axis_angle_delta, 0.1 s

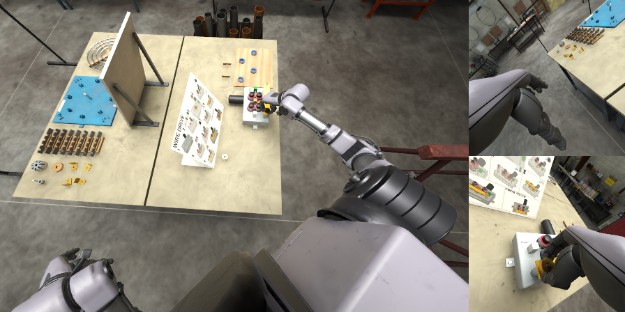R 459 -490 118, 0 1 -100, 100 8 0, 21, tips 5 26 123, 22 60 124, 5 64 126, -12 41 58, -27 38 53. L 380 395 288, 0 0 -100, -78 -63 0, 96, tips 15 12 123, 26 -105 124, 5 -106 125, -16 -106 122, -40 -102 103. Base. Camera 199 -34 842, 24 -21 -95, -66 -75 0

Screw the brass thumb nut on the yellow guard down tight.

right position: 0.0 -0.4 0.1; rotation: 0.00 0.00 -1.00 15.0; gripper: 0.6; thumb: 1.8 4.0 -1.7; index: -0.1 -1.6 -0.7; middle: 0.0 -2.2 -1.1; ring: 0.0 0.1 -0.2; little: 0.0 0.0 -0.1
left position: 0.0 -0.1 -0.1; rotation: -0.81 0.32 -0.48 0.2
base: 0.0 0.0 0.0
